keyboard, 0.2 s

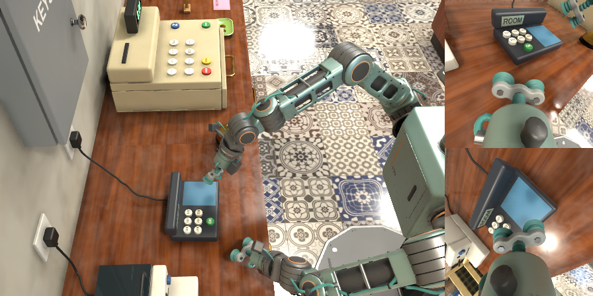R -35 1018 764, -45 87 -20, 52 43 74, 40. L 43 1065 564, -64 47 60, 68 -1 73, 40. Camera 1125, 0 76 65, 100 1 0

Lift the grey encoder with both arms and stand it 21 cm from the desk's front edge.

R> d15 r20 w7 k1 j4 L> d15 r19 s14 k2 l2
